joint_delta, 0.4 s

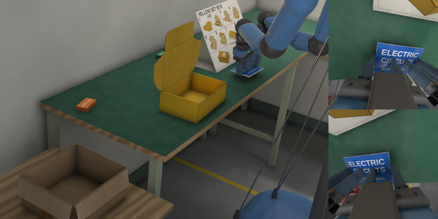R joints 20 1 100 12 -103 -12, 426 -292 47, 2 21 -98, -8 -97 -21, 45. L joints -45 25 66 10 -83 40, 434 -193 45, -2 -22 -98, -7 -97 22, 45. Torso joints 741. Base. Camera -371 1741 870, 47 -75 -46, -82 -56 8

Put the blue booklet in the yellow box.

R501502517508480505499 L500498523507485502499 B500500500
